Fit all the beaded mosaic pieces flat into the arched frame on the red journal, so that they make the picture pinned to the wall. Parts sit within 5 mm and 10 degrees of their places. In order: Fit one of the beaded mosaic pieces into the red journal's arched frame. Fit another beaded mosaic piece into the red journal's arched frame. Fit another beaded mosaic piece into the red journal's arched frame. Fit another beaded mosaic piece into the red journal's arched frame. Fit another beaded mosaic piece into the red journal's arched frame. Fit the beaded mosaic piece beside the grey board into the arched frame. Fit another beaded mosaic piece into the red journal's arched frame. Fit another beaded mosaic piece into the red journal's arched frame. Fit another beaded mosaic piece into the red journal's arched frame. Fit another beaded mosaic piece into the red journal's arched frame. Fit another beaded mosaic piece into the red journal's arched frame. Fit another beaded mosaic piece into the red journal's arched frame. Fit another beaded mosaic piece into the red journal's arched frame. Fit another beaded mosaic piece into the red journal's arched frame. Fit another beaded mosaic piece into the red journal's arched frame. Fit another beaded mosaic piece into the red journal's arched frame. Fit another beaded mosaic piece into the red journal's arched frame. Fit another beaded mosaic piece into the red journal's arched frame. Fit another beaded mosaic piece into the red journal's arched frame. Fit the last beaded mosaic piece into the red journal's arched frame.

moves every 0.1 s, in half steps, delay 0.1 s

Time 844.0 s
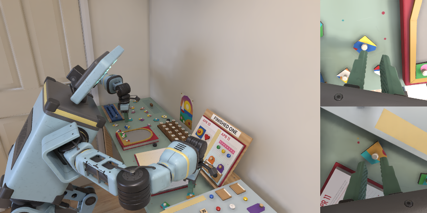C525 R537680431500600500459500409021e484622374 L450675575506600500511499401021e384615622

L503500632503458494500
L502500631503458496500
L502498631503458496500
L501500633504458495500
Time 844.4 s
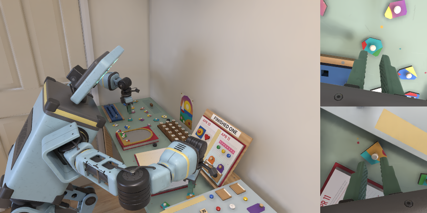C525 R537680431500600500459500409021e484621374 L450675605509599504542500409021e370619624

L503500632504458495500e487504500
L504498630504458495500e500498500
L505498631507458496500e509500500
L505500631507460496500e522500499
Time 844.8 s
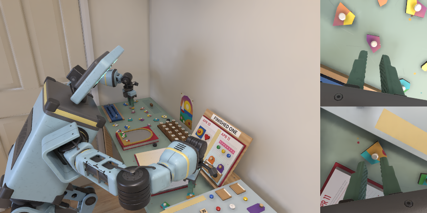C525 R537680431500600500459500409021e484621374 L450675634510599509569500427021e367621624

L505500631505458497500e538498498
L504498627505458497500e548500497
L505500620505460497500e558502494
L506506601505464497500e563502491
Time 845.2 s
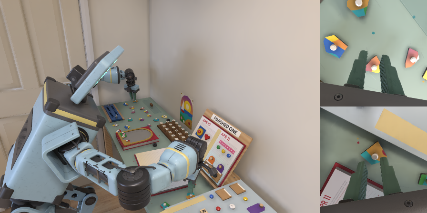C525 R537680431500600500459500409021e484621374 L450675666508598516590500456021e378621624

L507518576505472497500
L506524549504482500500
L506524524504490500500
L506516508
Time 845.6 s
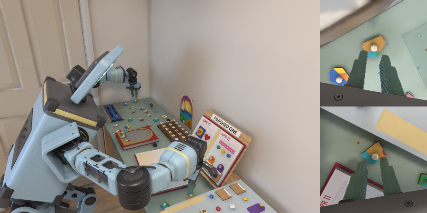C525 R537680431500600500459500409021e484621374 L450678681505598520596500474021e387623622

hold
hold
hold
L500500500
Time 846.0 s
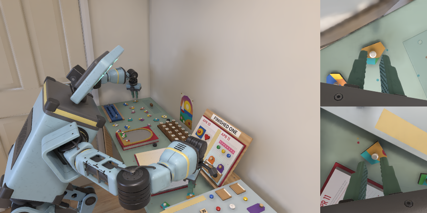C525 R537680431500600500459500409021e484621374 L451680682505598521597500475021e387623622

L500504500
L500512500
L502520499497500499500
L500524500
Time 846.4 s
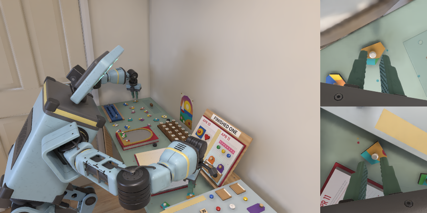C525 R537680431500600500459500409021e484621374 L451682682506598521597500474021e388624622

L500524500
L500522500
L500516500
hold
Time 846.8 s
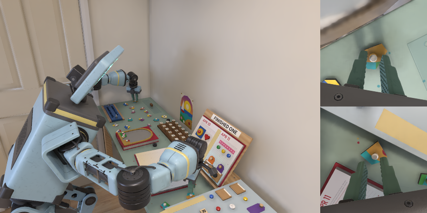C525 R537680431500600500459500409021e484621374 L451686682506598520597500474021e388626622

hold
L502500499500500500487
hold
hold
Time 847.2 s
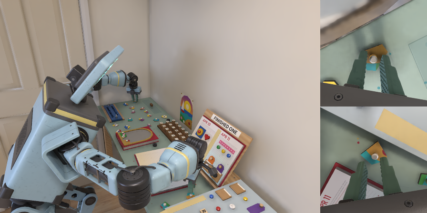C525 R537680431500600500459500409021e484621374 L451687682506598520597500474012e388627622

hold
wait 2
L498490501
L499478498
L499460494500498500500
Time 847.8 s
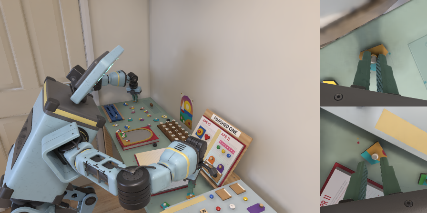C525 R537680431500600500459500409021e484621374 L451686682506598520597500474010e388626622

L500444487500492500500
L501444468500478500500
L502456444500464500500
L502474419501450502500
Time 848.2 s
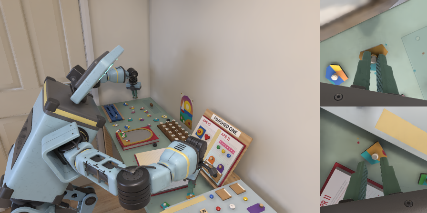C525 R537680431500600500459500409021e484621374 L451675676504598521599499486010e383620623

L503490401501438502500
L503498387500432500500e484484500
L502502381499432498500
L501502375498432501500
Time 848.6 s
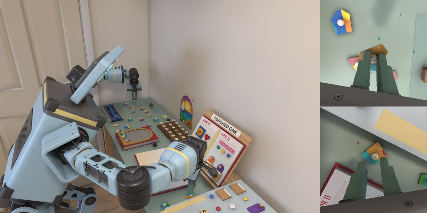C525 R537680431500600500459500409021e484621374 L452672654494598521595499532010e380617623

L504502371498430501500
L505502370499428498500
L504502371499428498500e526488493
L503502369498428501500e531484490
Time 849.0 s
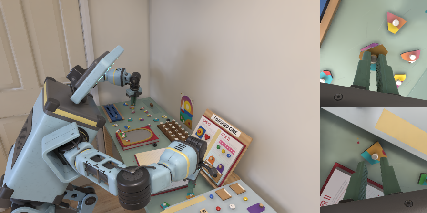C525 R537680431500600500459500409021e484621374 L452673630486598516570498571010e382617622

L504502368498428501500
L505502370498428501500
L504500368497428499500
L504500368497428499500e542490485
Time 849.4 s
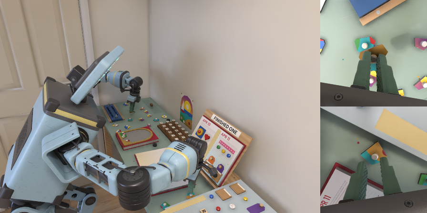C525 R537680431500600500459500409021e484622374 L453673601480598507523498597010e389614620

L505502370498428501500e544484481
L505502370498428501500e543482479
L505502370499428498500
L506500367499426498500
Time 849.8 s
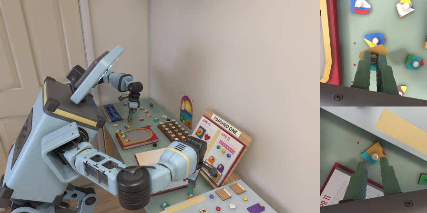C525 R537680431500600500459500409021e484621374 L454673569481598494463498593010e401610615

L505500370497428499500
L505500382497432499500e550476462
L503500396498436501500
L503508421498448501500
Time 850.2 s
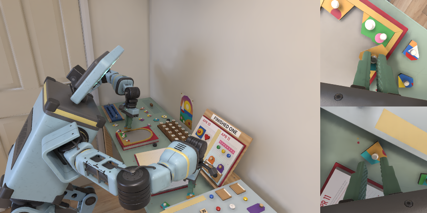C525 R537680431500600500459500409021e484621374 L454673545486598486425499566010e410607609

L503516446497464499500
L503520471497480499500
L501520488
L501514497500498500500
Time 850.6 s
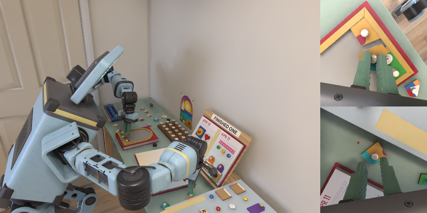C525 R537680431500600500459500409021e484621374 L455676532491598482410499543010e416605604

hold
hold
L501508502499500498500
L501514502
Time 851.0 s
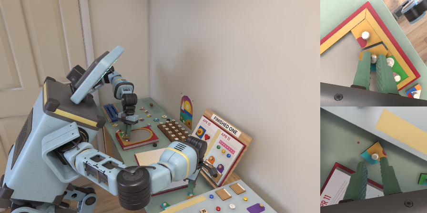C525 R537680431500600500459500409021e484621374 L455678532491598482409499542010e416606604

L500516500
L500512500
L497508499
L495506498
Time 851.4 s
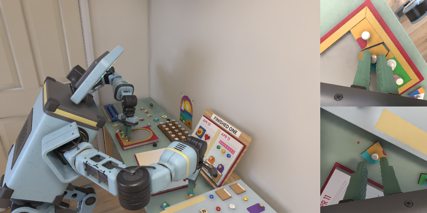C525 R537680431500600500459500409021e484621374 L455681532492598482409500542010e417608604

L496504497
hold
hold
L499500498500500500507
hold
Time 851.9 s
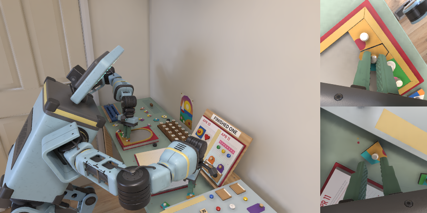C525 R537680431500600500459500409021e484621374 L454682532492598482409500542010e417608604

hold
hold
R500504500 L501494502
R501512497 L502484504
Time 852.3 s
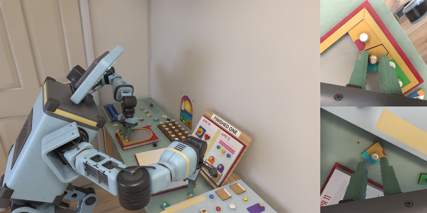C525 R537680431500600500459500409021e484621374 L454682532492598482409500542017e417608604

R500522496 L501472506500502500500
R501528497 L498460510
R500528500 L498462526502504499503
R500526500 L495476550504510498500
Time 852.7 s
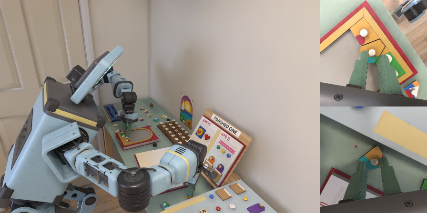C525 R537686431500600500459500409021e485623374 L454674535492598482410500543021e413605606

R500520500 L490488575505516497500e449496532
L488496600507518496500e433502540
R500500500500500500487 L485500617507520496500e423516546
L483500625507522496500e420518541
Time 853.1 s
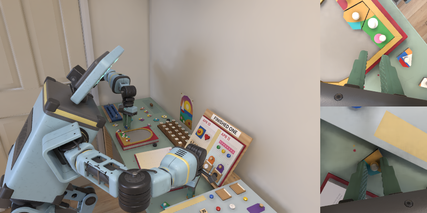C525 R537689430500600500459500409021e485624374 L452672552492599487415500553020e404605612

L483502629509522495500
L485500628508522494500
L485500628508522494500
L485500628508522494500e432520516
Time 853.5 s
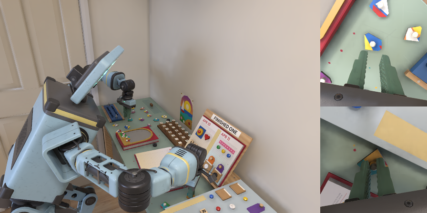C525 R537688431500600500459500409011e485624374 L448672581495600493426501567020e385610620

L487500625506522494500e436514512
L488500618506520494500
L489500599506518494500
L492500574506516494500
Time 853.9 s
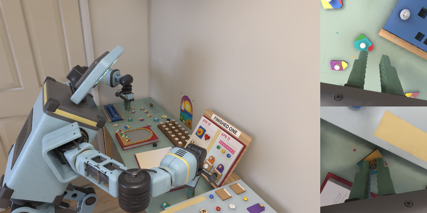C525 R537688430500600500459500409011e485624374 L445672607499600498437501578020e371614623

L494500548505510497500
L497500524502504499500
L500498509
hold
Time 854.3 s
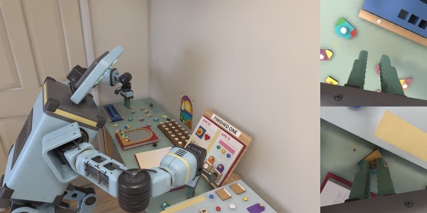C525 R537688430500600500459500409011e485624374 L444672617501600500442501582020e366617624

L502500499
hold
hold
R500492500
R498478501
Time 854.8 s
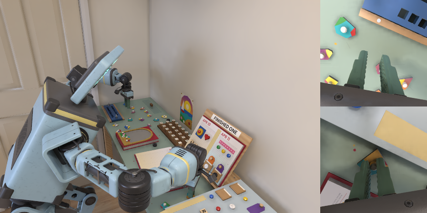C525 R537688430500600500459500409011e485624374 L444672617501600500442500582020e367616624

R497458504
R493446508500504500500
R479446525500510500500
R465456546500518500500e506478511
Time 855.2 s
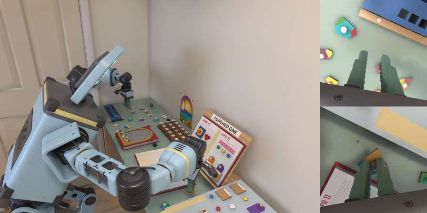C525 R535677433500600500455500411011e484621374 L444672616501600500442500582020e367616624

R451472569500524500500e513476520
R437488586500530500500e521482530
R427498596500532500500e527482542
R425500601500534500500e533480553
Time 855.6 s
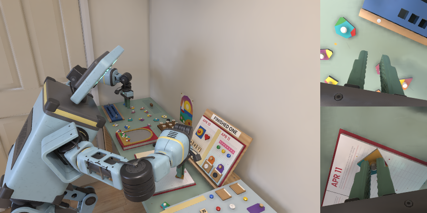C525 R522674451500600500437500422011e489617380 L444672616501600500442500582020e367617624

R422500605501534502500e537480564
R422500605501534502500e536474576
R422500605501534502500e535472586
R422500605502534499500
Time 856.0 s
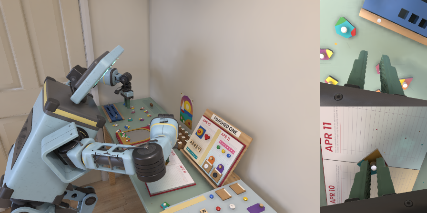C525 R505674474500600500420500440011e497611397 L444672616501600500442500582020e367616624

R422500605502534499500
R422500605501534502500e520476609
R423498602501534502500e510474612
R423498602503534501500e501480617
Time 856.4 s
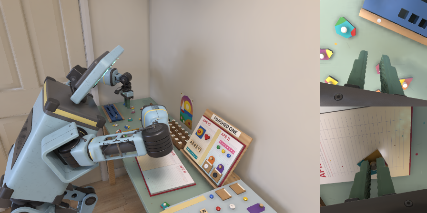C525 R489674494500600500408500460011e501607415 L444672616501600500442500582020e367616624

R422500605503534501500e493484622
R423500602500534500500e484486622
R429498592500532500500e476486608
R440500580503528501500
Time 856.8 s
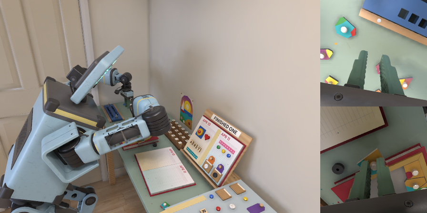C525 R472674517500600500401500484011e499603442 L444672616501600500442500582020e367616624

R460506556503522501500
R474512537500514500500
R487516518500508500500
R496518505
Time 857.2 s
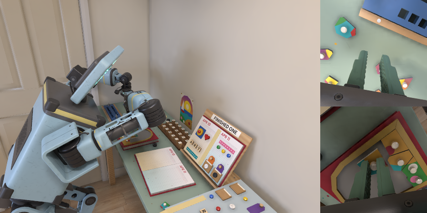C525 R464675528500600500400500499011e495603458 L444672616501600500442500582020e367616624

R500510500
hold
hold
R501508497
R503516496500498500500
